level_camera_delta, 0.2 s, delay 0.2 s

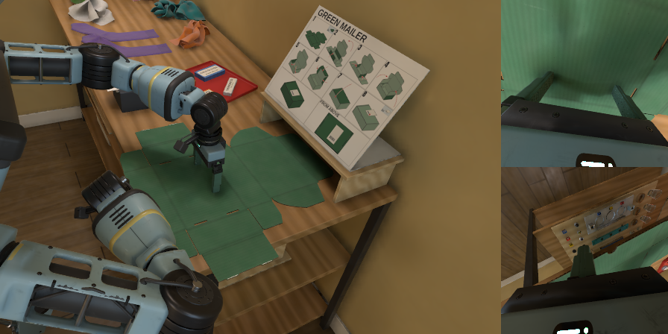R -185 754 642, 14 88 45, -45 -34 82, 0. L -36 732 809, 1 100 1, -48 0 88, 110. Base. Camera 747, 8 65 76, 99 -12 0

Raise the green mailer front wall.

R511476506502501497501 L496510500500500502501 B500500500
